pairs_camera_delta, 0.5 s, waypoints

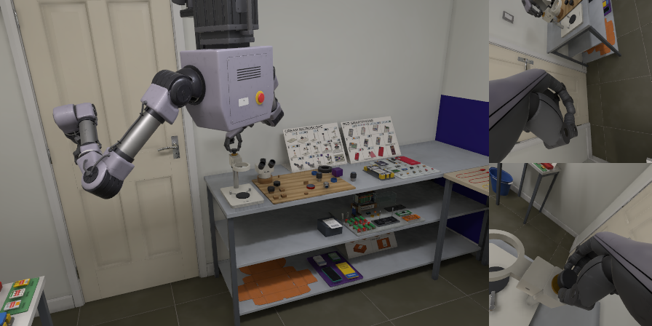R -60 -77 2061, 6 94 33, -95 15 -26, 30, tips 14 24 124, 22 69 125, 5 69 125, -11 40 66, -27 38 59. L -612 10 1362, -38 87 33, -55 7 -83, 0, tips 15 -40 108, 21 -51 109, 5 -44 68, -12 -41 61, -27 -38 55. Base. Camera 1639, -5 -94 -33

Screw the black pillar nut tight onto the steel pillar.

R: position x=-1 y=+0 z=+0 rotation rx=+2.8 ry=+53.0 rz=+18.9 grip=-16 thumb thumb_x=+4 thumb_y=+30 thumb_z=-9 index index_x=-1 index_y=-15 index_z=-4 middle middle_x=+0 middle_y=-16 middle_z=-6 ring ring_x=+0 ring_y=+0 ring_z=-6 little little_x=+0 little_y=+0 little_z=-5 | L: position x=+0 y=+0 z=+1 rotation rx=+0.0 ry=+0.0 rz=+0.1 thumb thumb_x=+1 thumb_y=-1 thumb_z=-1 index index_x=+0 index_y=+1 index_z=-1 middle middle_x=+0 middle_y=+0 middle_z=+1 ring ring_x=+0 ring_y=+1 ring_z=+0 little little_x=+0 little_y=+0 little_z=+0 | base forward=+0 left=+0 turn_left=+0.0
